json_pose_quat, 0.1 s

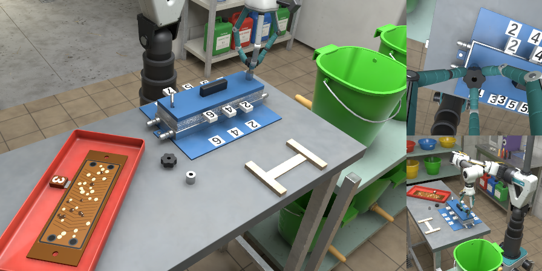R 487 -95 122, 0 0 -100, -35 -94 0, 25, tips 0 -19 198, 17 9 198, -16 9 198. Base. Camera 987 -841 587, -51 58 -63, 72 69 7
{"arm": {"position": [0.487, -0.095, 0.122], "rotation": [0.000, -0.984, 0.178, 0.002], "gripper": 0.025, "thumb": [0.000, -0.019, 0.198], "index": [0.017, 0.009, 0.198], "middle": [-0.016, 0.009, 0.198]}, "base": [0.000, 0.000, 0.000]}

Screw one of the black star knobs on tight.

{"arm": {"position": [0.488, -0.095, 0.115], "gripper": 0.011, "thumb": [0.000, -0.004, 0.193], "index": [-0.005, -0.003, 0.189], "middle": [0.005, -0.003, 0.190]}}
